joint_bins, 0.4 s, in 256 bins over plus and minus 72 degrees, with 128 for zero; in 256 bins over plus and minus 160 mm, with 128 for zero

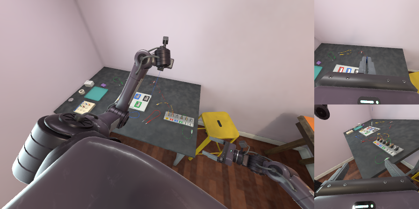R joints 37 55 -69 88 -36 35 -141, 440 -100 917, 3 92 -39, 97 -13 -22, 110. L joints 32 24 -1 108 -57 -92 -109, 626 339 1195, 70 41 -58, 39 -91 -17, 4. Torso joints 833. Base. Camera 119 41 1537, 52 34 -78, 55 -84 0

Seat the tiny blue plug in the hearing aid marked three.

128 128 128 128 128 128 128 255 154 138 86 106 148 146 144 0 128 128 128 128
